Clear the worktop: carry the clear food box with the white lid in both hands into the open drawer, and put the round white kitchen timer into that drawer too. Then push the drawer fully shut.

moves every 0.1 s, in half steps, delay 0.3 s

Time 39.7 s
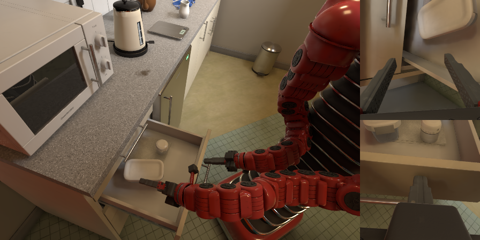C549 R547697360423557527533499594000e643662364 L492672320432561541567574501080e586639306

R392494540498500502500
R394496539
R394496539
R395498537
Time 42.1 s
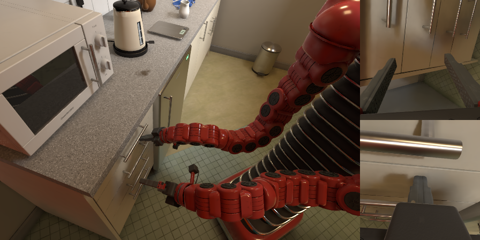C549 R474697387423558527533500594000e576666367 L493673320432561541567574501080e586639306

R521496492500500502527
R546496485
R567498477500500500540
R577500475500500500540
R573498475500500500540
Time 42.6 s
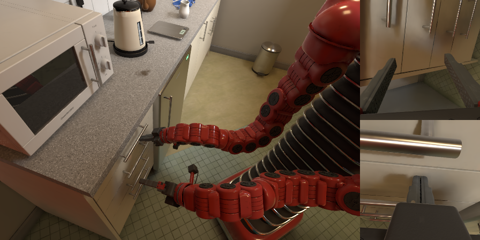C549 R474697387423557528533500594008e577666366 L492673320433561541568574501080e586639306

R559498480500500500529
R544498487
R525496491
hold
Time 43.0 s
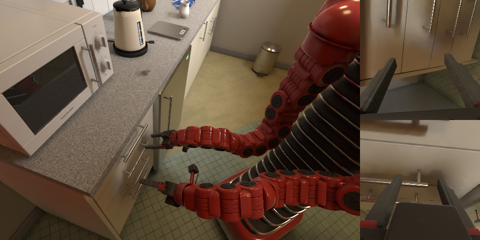C549 R486696382423557527533500594065e588668363 L492673320433561541568574501080e586639306

hold
hold
hold
hold
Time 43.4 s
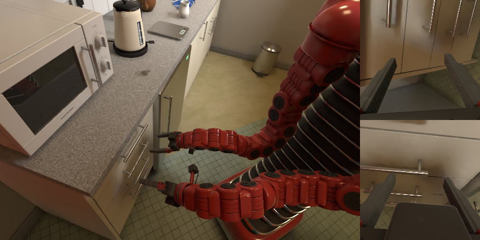C549 R492696381423557527533500594080e593668361 L492673320433561541568574501080e586639306

R500498500
hold
hold
hold
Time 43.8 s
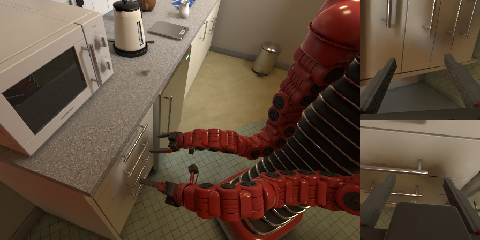C549 R492696381423557527533500594080e593668361 L492673320432561541568574501080e586639306

hold
hold
hold
hold
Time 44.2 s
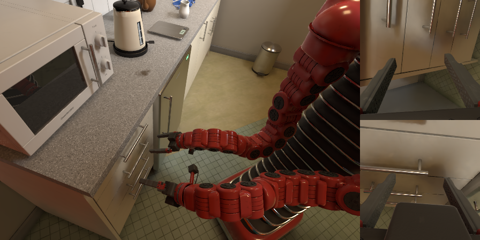C549 R491696381423557527533500594080e593668361 L492673320433561541568574501080e586639306

done
